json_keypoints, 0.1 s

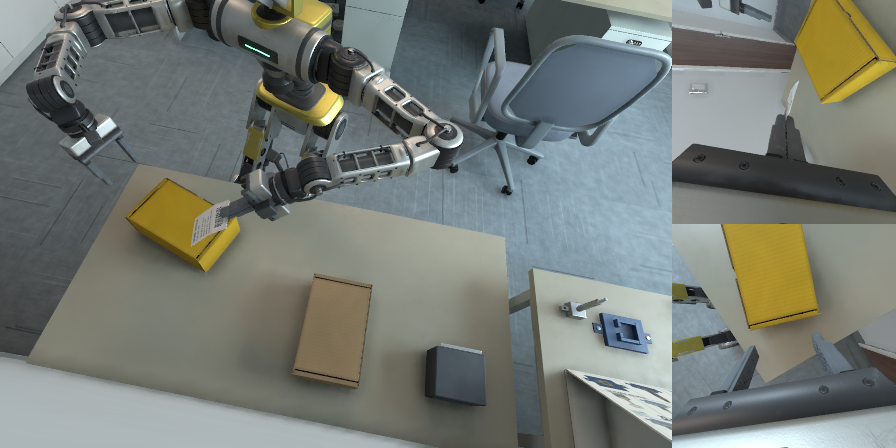R 502 -154 178, 1 30 -95, 100 -1 1, 75. L 491 180 254, 60 -65 -46, -19 44 -88, 0. Base. Camera 727 512 916, -45 -16 -88, -49 87 9
{"right": {"points": [500.5, -190.5, 291.9, 454.3, -153.4, 177.3, 549.1, -154.5, 177.9]}, "left": {"points": [418.3, 258.4, 308.5, 488.8, 184.2, 245.0, 492.5, 175.4, 262.6]}, "base": [0.0, 0.0, 0.000]}

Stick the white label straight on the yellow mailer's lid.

{"right": {"points": [500.7, -190.3, 291.8, 454.3, -153.2, 177.3, 549.2, -154.3, 177.8]}, "left": {"points": [444.2, 214.5, 314.4, 494.4, 130.0, 244.9, 497.1, 119.9, 262.0]}, "base": [0.1, 0.0, 0.000]}
